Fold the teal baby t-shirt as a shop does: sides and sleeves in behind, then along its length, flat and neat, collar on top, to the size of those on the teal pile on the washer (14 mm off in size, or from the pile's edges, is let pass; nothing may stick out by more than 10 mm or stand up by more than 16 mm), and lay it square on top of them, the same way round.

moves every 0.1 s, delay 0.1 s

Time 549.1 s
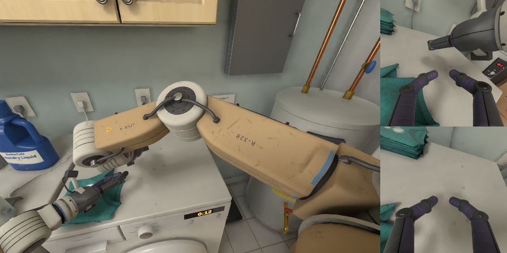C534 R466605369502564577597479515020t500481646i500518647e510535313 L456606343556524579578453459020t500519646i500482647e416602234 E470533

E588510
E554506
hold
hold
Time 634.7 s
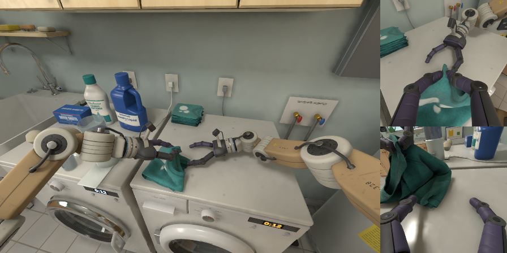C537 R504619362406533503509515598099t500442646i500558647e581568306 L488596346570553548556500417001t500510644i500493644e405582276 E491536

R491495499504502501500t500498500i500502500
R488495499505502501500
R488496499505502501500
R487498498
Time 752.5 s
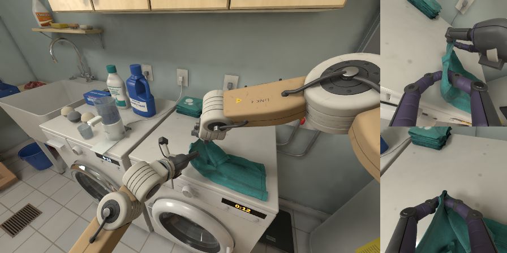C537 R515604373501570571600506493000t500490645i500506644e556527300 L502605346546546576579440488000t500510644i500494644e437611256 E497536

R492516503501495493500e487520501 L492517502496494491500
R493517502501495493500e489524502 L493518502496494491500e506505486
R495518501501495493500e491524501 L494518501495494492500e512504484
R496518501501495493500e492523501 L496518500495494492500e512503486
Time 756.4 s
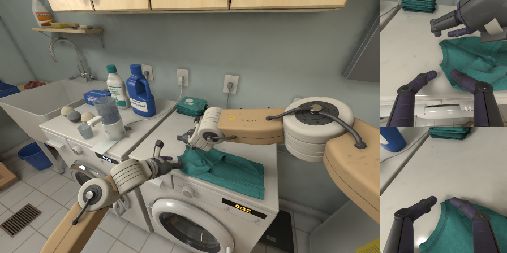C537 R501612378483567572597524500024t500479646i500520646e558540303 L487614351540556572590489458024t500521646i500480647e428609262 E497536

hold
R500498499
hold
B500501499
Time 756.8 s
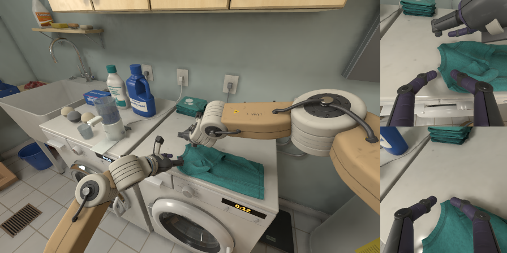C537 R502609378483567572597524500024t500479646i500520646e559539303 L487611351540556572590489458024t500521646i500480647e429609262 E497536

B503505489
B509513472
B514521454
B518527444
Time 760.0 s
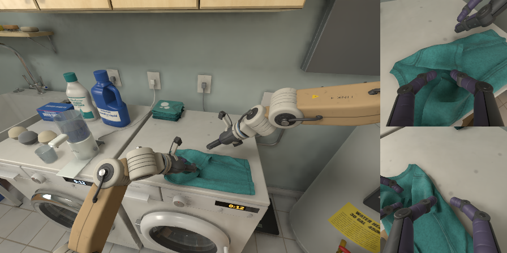C537 R525606363457578545577506563024t500479646i500520646e593527297 L500615347548566558580493440024t500521646i500480647e443604267 E497536

hold
hold
R498498499 L498499499
hold
R498499499
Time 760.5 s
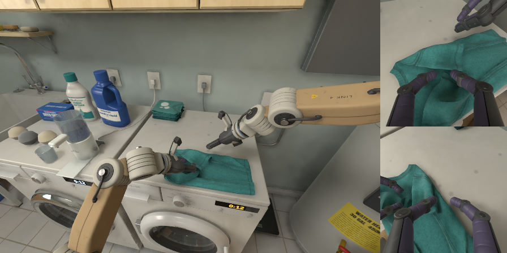C537 R525606363457578545577506563024t500479646i500520646e593527298 L500615347548566558580493440024t500521646i500480647e443604267 E497536

hold
hold
L498502497
L497506495
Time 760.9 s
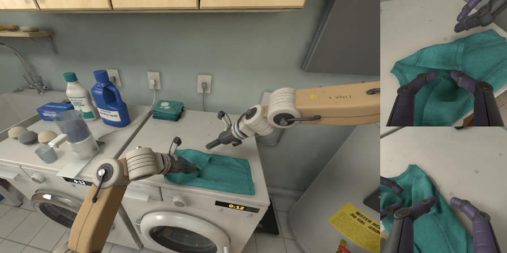C537 R525606363457578545577506563024t500479646i500520646e593527298 L500615347548566558580493440024t500521646i500480647e443604267 E497536

L497508495500499500500
L498508497
L498507498
L499505499t500499500i500501500e491500502
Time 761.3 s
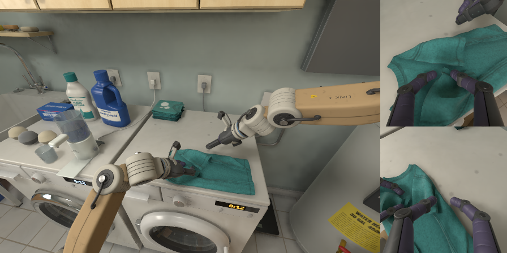C537 R525606363457578545577506563024t500479646i500520646e593527298 L499619346548566558581493441024t500521646i500480647e440606265 E497536

L499503499t500495498i500506498
Lt500499500i500501500
L500500499t500496499i500505498
Lt500501501i500499501
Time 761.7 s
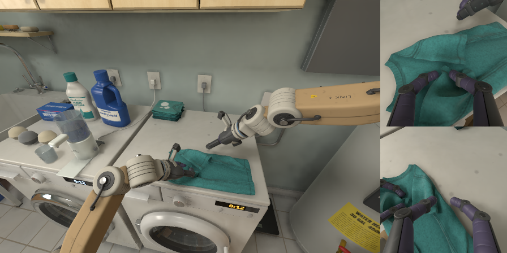C537 R525606363457578545577506563024t500479646i500520646e593527298 L499620346548566558581493441019t500518645i500483646e437607264 E497536

L499499499t500498499i500504499
Lt500491497i500513496
Lt500485494i500522491
Li500517493
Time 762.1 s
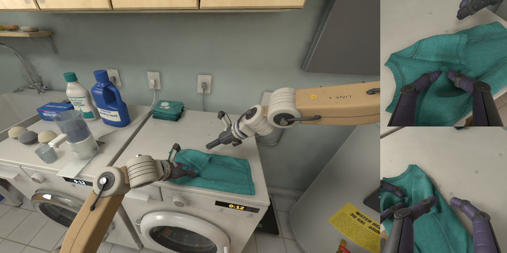C537 R525606363457578545577506563024t500479646i500520646e593527298 L499621346548566558580493441001t500510643i500493643e437607264 E497536

Lt500491497i500513495
L498498500t500493498i500510496
Lt500488495i500517492
Lt500485494i500520490
Lt500485493i500520489
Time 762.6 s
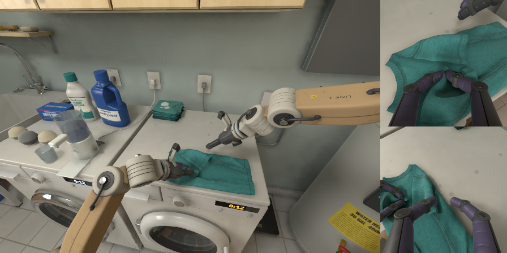C537 R525606363457578545577506563024t500479646i500520646e593527298 L498621346548566558581493441000t500510644i500493643e437607265 E497536

Li500521489
Lt500485493
L499498499
hold
Lt500484492i500522488
L499498499
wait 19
L498491497502499499500
L497484495503498498500
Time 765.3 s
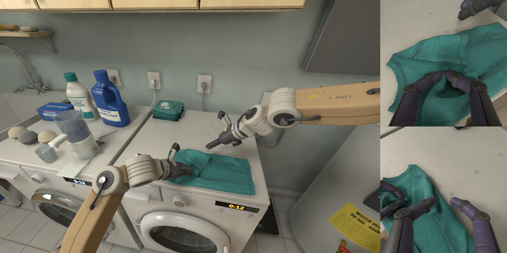C537 R525606363457578545577506563024t500479646i500520646e593527298 L498620346548566558581493441000t500509644i500493644e437607264 E497536

L496481493504497498500
L497481493504497498500
L497483492504497498500
L497483492504497498500
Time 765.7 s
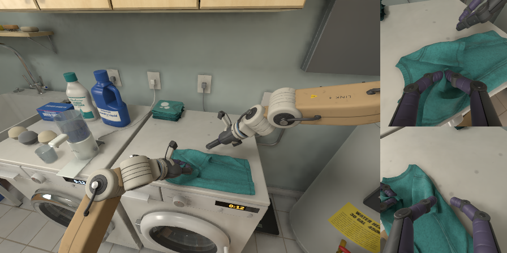C537 R525606363457578545577506563024t500479646i500520646e593527298 L497614344547562563582494444000t500509644i500493644e438608262 E497536

R496500496 L496483491504496498500
R494502492 L496483490504496498500
R492502490 L495483489505497498500
R493502491 L496484488505497498500
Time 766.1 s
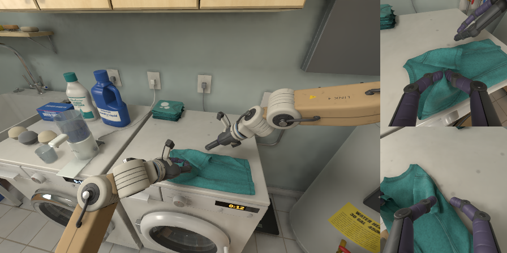C537 R523607362457578545577506563024t500479646i500520646e592527298 L496607341546557569585495448000t500509644i500493644e438610259 E497536

R492503491 L496485488504496498500
R492503491 L495485488504496498500
R492503490 L495485487505497498500
R493503490 L496486486505497498500
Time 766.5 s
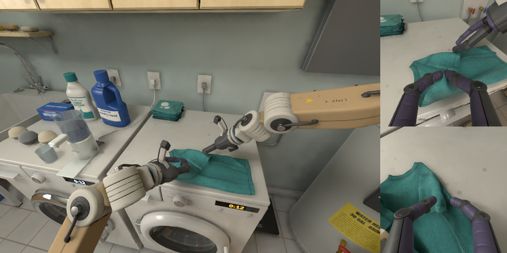C537 R520608358457578545577506563024t500479646i500520646e591527298 L494601337544551574588495452000t500509644i500493644e433611257 E497536

R493503491 L497487485505496497500
R493503491 L497490485505496497500
R492503491 L495496490
R493502491
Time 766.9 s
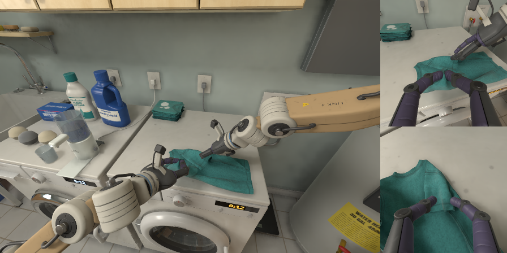C537 R518610355457578545577506563024t500479646i500520646e590528299 L493595331541544580590496457000t500509644i500493644e410600270 E497536

R493502490
R493502490
R493503490
R493503491
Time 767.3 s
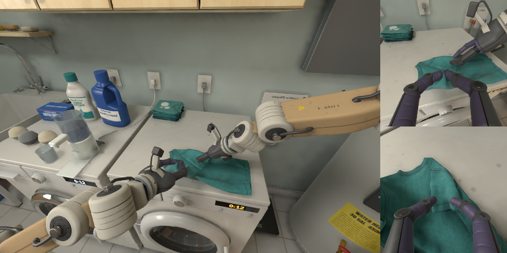C537 R514612351457578545577506563024t500479646i500520646e588529300 L492596330541543580590495457000t500509644i500493644e408597272 E497536

hold
R498500497
hold
hold
hold
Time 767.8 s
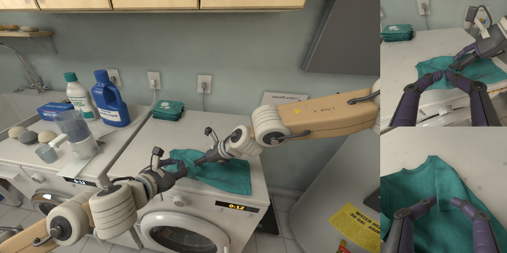C537 R513613349457578545577506563024t500479646i500520646e587529300 L492596330541543580590495457000t500509644i500493644e408597272 E497536

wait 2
L501499499
hold
L501500498
hold
L500499499
hold
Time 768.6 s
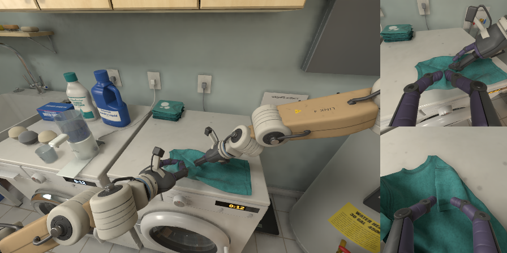C537 R513613350457578545577506563024t500479646i500520646e587529300 L492596330541543580590495457000t500509644i500493644e407596272 E497536

hold
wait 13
R499504496501498499500 L500500499
R497509494503496498500 L500501500
R497511495504494497500 L500502501
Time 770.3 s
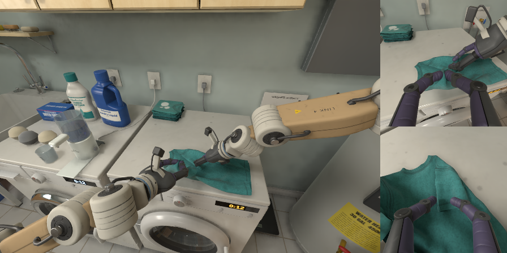C537 R512614349457578545577506564024t500479646i500520646e587530300 L492596330541543580590495457000t500509644i500493644e407596272 E497536

R498510498504493496500 L500501501
R499508499503494496500 L500501501e502503497
R500506499503495497500 L500502500e502504496
R500504499502497498500 L501502500e501502498
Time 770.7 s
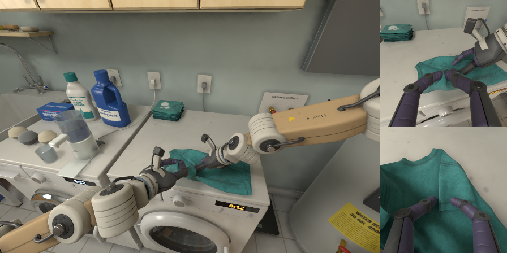C537 R511619348457578545570498571024t500479646i500520646e585532301 L492597331541543580590495457000t500509644i500493644e407596273 E497536

R500503499 Le500499500
L500500500500499500500
hold
hold
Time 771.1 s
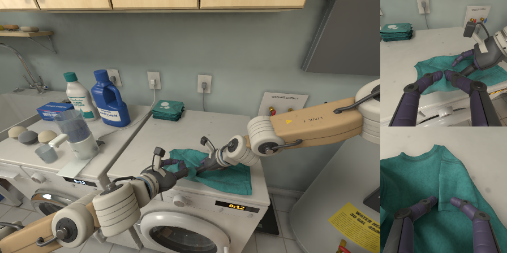C537 R511620348457578545569496572024t500479646i500520646e585533301 L492597332540544580590495457000t500509644i500493644e406595273 E497536

Rt500501499
Rt500506498i500493498
R500499500t500510496i500486495
Rt500513496i500481493
R500499499i500488496
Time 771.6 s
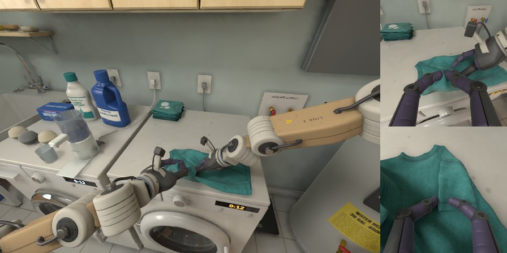C537 R511620348457578545569496572012t500485644i500514644e585533301 L492597332540544580590495457000t500509644i500493644e406595273 E497536

Rt500502500i500497500
Ri500500501
Rt500497501i500504502
R500499498t500496502i500505503
Rt500500501i500499501
Rt500504499i500493498
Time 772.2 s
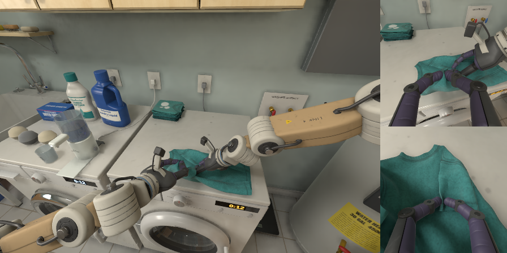C537 R511620348457578545569496572005t500488644i500509644e585533301 L492597332540544580590495457000t500509644i500493644e406595273 E497536

hold
Rt500509497i500488495
Rt500514493i500480489
Rt500515493i500480489
Ri500479489
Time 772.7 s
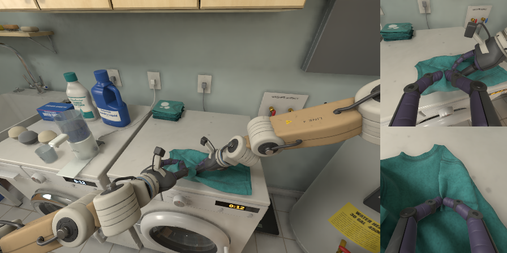C537 R511620348457578545569496572000t500491644i500506644e585533301 L492597332540544580590495457000t500509644i500493644e406595273 E497536

R500498498
Rt500515493i500479488
Ri500478488
R500498499t500516492
hold
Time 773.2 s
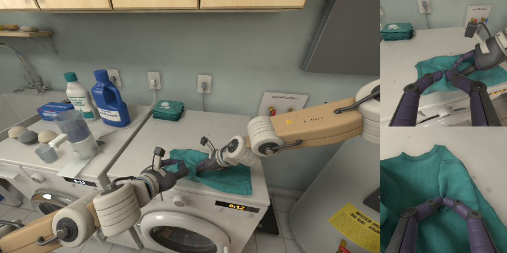C537 R511620348457578545569496572000t500491644i500505644e585533301 L492597332540544580590495457000t500509644i500493644e406595273 E497536

R500497499t500516492
hold
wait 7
R500495500
R500492501
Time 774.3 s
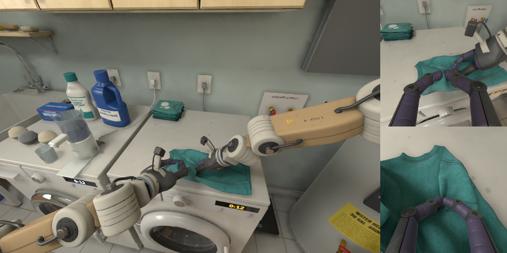C537 R511620348457578545569496572000t500491644i500505644e585532301 L492597332540544580590495457000t500509644i500493644e406595273 E497536

R500490501
R500491501
R500491501
R499491502
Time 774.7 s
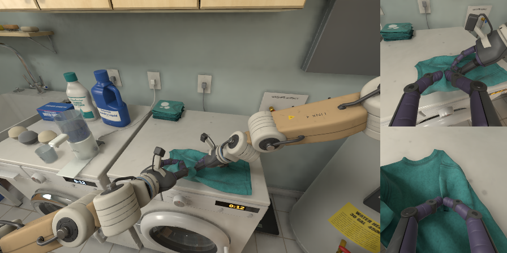C537 R511616349457578545569496572000t500491644i500505644e585530301 L492597332540544580590495457000t500509644i500493644e406595274 E497536

R499493501
hold
hold
hold
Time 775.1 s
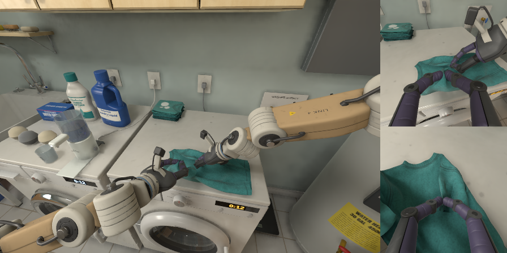C537 R511615350457578545569496572000t500491644i500505644e585529301 L492597332540544580590495457000t500509644i500493644e406595273 E497536

R498492502
R497485506501501501500e496492499
R496481508e495491499
R495482508501501501500e495492499
R495484509501502501500 Le503506495
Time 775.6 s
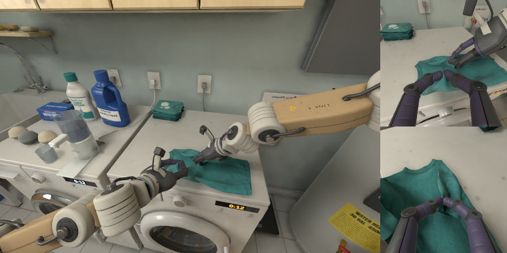C537 R510610352457578546570496572000t500491644i500505644e584527300 L492598332540544580590495457000t500509644i500493644e406594274 E497536

R496486510501502502500
R497487511501502502500
R496488512501502501500
R495489513501502501500
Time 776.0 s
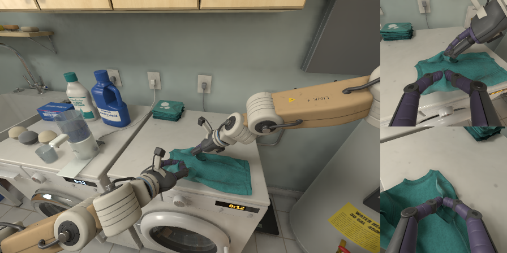C537 R508604357457576548572497569000t500491644i500505644e582524300 L492598332540544580590495457000t500509644i500493644e406595273 E497536

R495490514502502501500
R496491515502502502500
R497492516502502502500
R497493516501502502500
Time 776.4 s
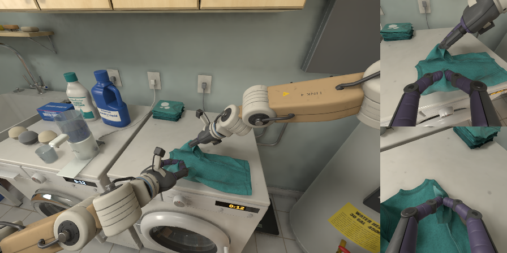C537 R506601363457575551574497568000t500491644i500505644e580525300 L492598332540544580590495457000t500509644i500493644e406595273 E497536

R498495516501503501500
R499497516502503501500
R499499516502503502500
R501501517502503502500
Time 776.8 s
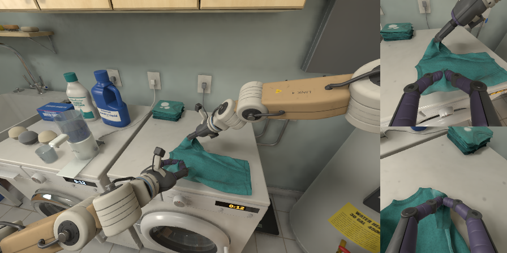C537 R505599371457573554576497565000t500491645i500505644e576527301 L492598332540544580590495457000t500509644i500493644e406595273 E497536

R501502517502503502500
R501504516502502502500
R502505516502502502500
R503505515502503502500
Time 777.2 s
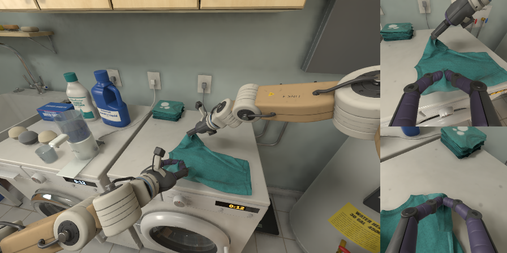C537 R506601379457570556578498562000t500491645i500505644e573532303 L492598332540544580590495457000t500509644i500493644e406595273 E497536

R503505515502503502500
R502507513501503502500
R503508513501503502500
R503510512502502501500
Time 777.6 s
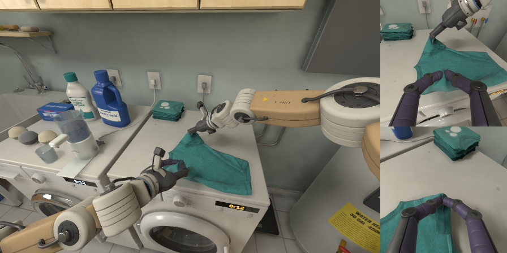C537 R507604385457569559581499559000t500491645i500505644e571535303 L492598332540544580590495457000t500509644i500493644e406595273 E497536

R503510512502502501500
R504512512502503502500
R504511510
R502506506
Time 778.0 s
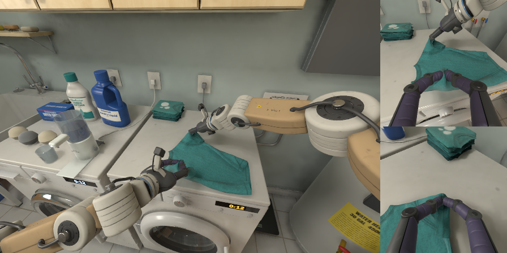C537 R508609391458567562583500556000t500491645i500505644e568542304 L492598332540544580590495457000t500509644i500493644e406595273 E497536

R501501502501501500500
hold
hold
hold
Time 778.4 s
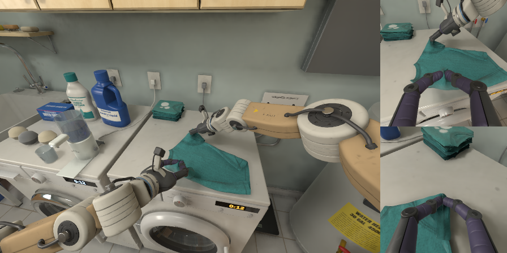C537 R509611393459566563583500555000t500491645i500505644e566544304 L492598332540544580590495457000t500509644i500493644e406595273 E497536

hold
L502498503498499497500e513516489
L503497509496497493500e525527480
L503498511495495491500e530528478
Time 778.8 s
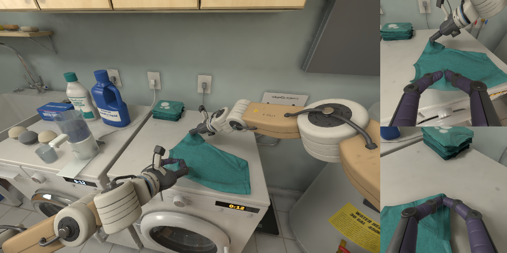C537 R509611393459566563583500555000t500491645i500505644e566544304 L493597334541544580591490459000t500509644i500493644e411601269 E497536

L503498511495495491500e528520484
L502497512495495491500e525513490
L502497513495495491500e523508493
L503498512495495491500
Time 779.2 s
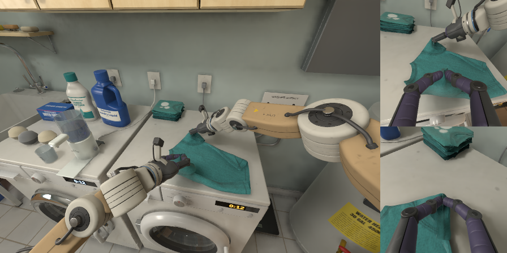C537 R509611393459566563583500555000t500491645i500505644e566544304 L494597338541545579591477466000t500509644i500493644e420606264 E497536

L503500512495495491500
L503501512495495491500
L503502512495495491500
L504503512495495491500e517502497
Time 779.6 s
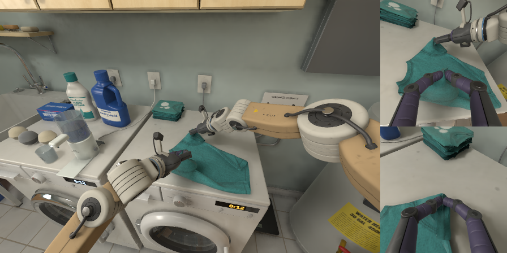C537 R508611393459566563583500555000t500491645i500505644e566544304 L495598345542546578589461476000t500509644i500493644e429609262 E497536

L504505512495495491500e517502497
L504506511496495491500
L503506511496495492500
R500498498 L503506511495495492500
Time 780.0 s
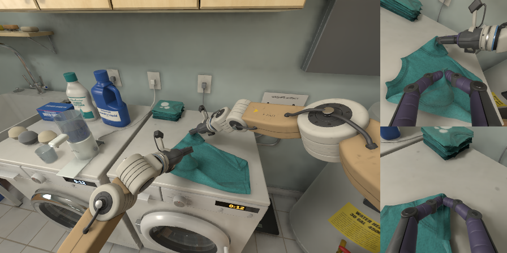C537 R508611393459566563583500555000t500491645i500505644e566544304 L497600349542547578585450484000t500509644i500493644e434609261 E497536

L503507511495495491500
L504507510495495491500
L504508509495496491500
L503509510495496491500
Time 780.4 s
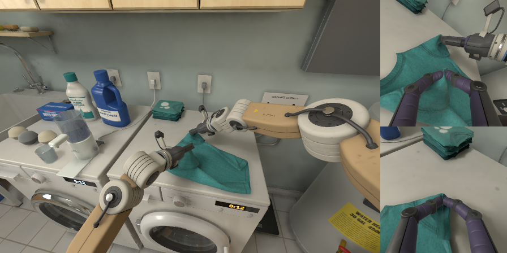C537 R508611393459566563583500555000t500491645i500505644e566544304 L499604355543548577578437495000t500509644i500493644e440609260 E497536

L503509509495496492500e506497503
L502505505497497495500e500497505
L500501501499498498500
hold
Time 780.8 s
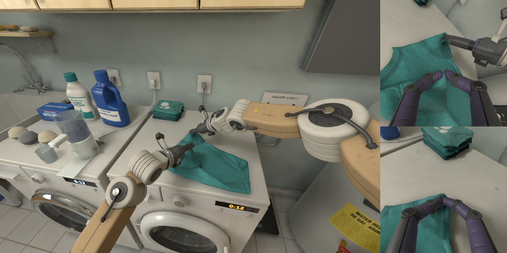C537 R508611393459566563583500555000t500491645i500505644e566544304 L500607358544548576573431502000t500509644i500493644e441608261 E497536

hold
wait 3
L499498499
hold
L500498499
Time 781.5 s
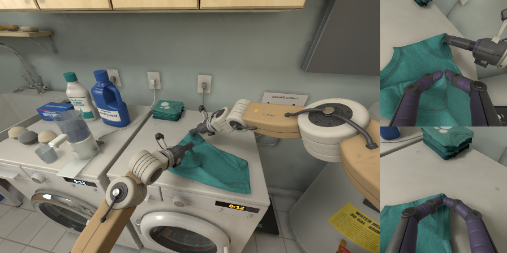C537 R508611393459566563583500555000t500491645i500505644e566544304 L500607358543548576573432502000t500509644i500493644e441608261 E497536

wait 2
L498502500
L496505501
L495506501
L495506502e503502497
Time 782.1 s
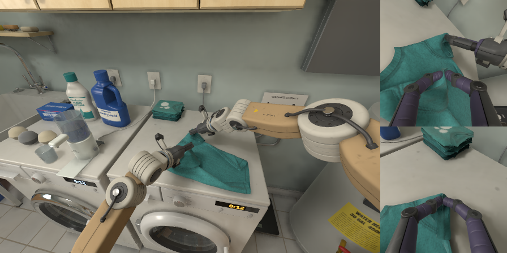C537 R508611393459566563583500555000t500491645i500505644e566544304 L499609358543548576573432502000t500509644i500493644e440608261 E497536

L496507502500500499500
L497507502
L497506503
L498507503
